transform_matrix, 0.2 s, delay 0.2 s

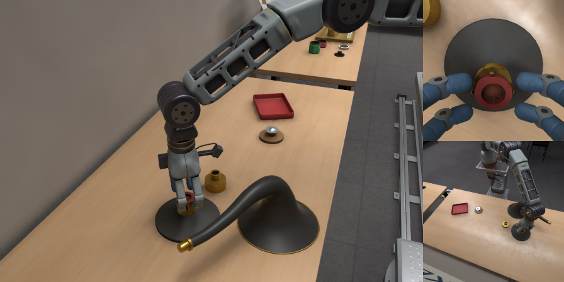R 798 472 67, 0 -1 -100, -59 81 -1, 43, tips 19 -28 131, 18 31 131, -18 31 131, -18 -31 131. Camera 478 1095 677, 31 -78 -54, -93 -36 -2
matrix: -0.809 -0.588 0.002 0.798 -0.588 0.808 -0.011 0.472 0.004 -0.010 -1.000 0.067; gripper: 0.043; thumb: 0.019 -0.028 0.131; index: 0.018 0.031 0.131; middle: -0.018 0.031 0.131; ring: -0.018 -0.031 0.131

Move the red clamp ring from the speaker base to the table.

matrix: -0.808 -0.589 0.003 0.798 -0.589 0.808 -0.010 0.471 0.003 -0.010 -1.000 0.065; gripper: 0.038; index: 0.018 0.027 0.131; middle: -0.018 0.027 0.131; ring: -0.018 -0.027 0.131
